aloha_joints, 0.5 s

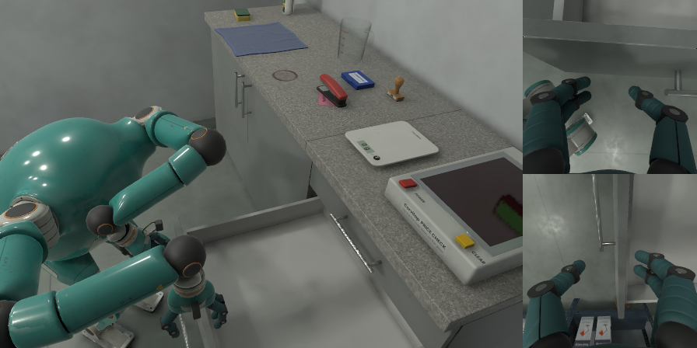R joints 143 78 -82 100 107 -96 9, 565 -225 153, 0 0 -100, 71 71 0, 70, tips 0 -45 146, 12 43 147, -12 43 147. L joints 154 14 -91 113 -81 99 84, 353 -54 52, 36 36 -86, 71 -70 1, 54, tips 0 36 145, 12 -35 146, -12 -35 147. Torso joints 145. Camera 840 -555 927, -30 70 -65, 91 41 3
[2.692, 0.237, -1.594, 1.975, -1.412, 1.722, 1.466, 0.43, 0.000, 0.036, 0.145, 0.012, -0.035, 0.146, -0.012, -0.035, 0.147, 2.491, 1.368, -1.439, 1.746, 1.868, -1.681, 0.149, 0.56, 0.000, -0.045, 0.146, 0.012, 0.043, 0.147, -0.012, 0.043, 0.147, 0.145]

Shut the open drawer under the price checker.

[2.683, 0.258, -1.605, 1.988, -1.429, 1.715, 1.457, 0.43, 0.000, 0.036, 0.145, 0.012, -0.035, 0.146, -0.012, -0.035, 0.147, 2.491, 1.366, -1.439, 1.745, 1.868, -1.681, 0.149, 0.55, 0.000, -0.045, 0.146, 0.012, 0.042, 0.147, -0.012, 0.042, 0.147, 0.145]
